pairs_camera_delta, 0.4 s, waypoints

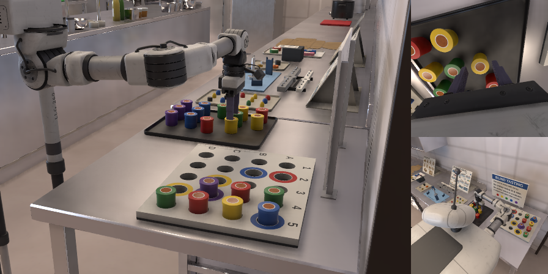R 84 -75 1428, -2 94 35, -30 33 -90, 56. Base. Camera 487, 2 -94 -34

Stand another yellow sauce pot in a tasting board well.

position x=-1 y=+29 z=+10 rotation rx=+0.0 ry=+0.0 rz=+0.1 grip=-39 | base forward=+0 left=+0 turn_left=+0.0
